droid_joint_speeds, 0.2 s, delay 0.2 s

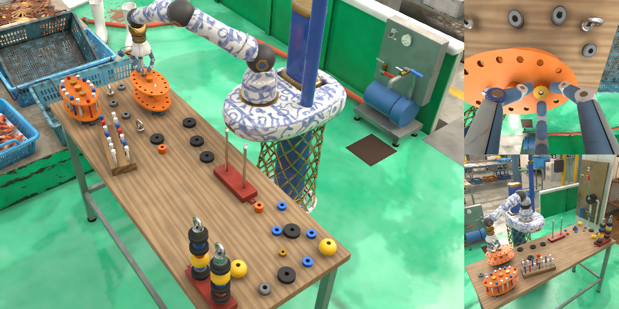R joints 31 54 -47 82 42 62 34, 334 -471 158, 0 -1 -100, -51 -86 1, 32, tips 0 -24 147, 20 12 147, -21 12 147. Torso joints 578. Base. Camera 1091 1262 1326, -43 -61 -67, -82 58 1

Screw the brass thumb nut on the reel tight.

[0.25, -0.13, 0.43, -0.04, -0.39, -0.09, -1.80, 0.77, 0.000, 0.000, 0.000, 0.000, 0.000, 0.000, 0.000, 0.000, 0.000, -0.001, 0.000, 0.000, 0.00]
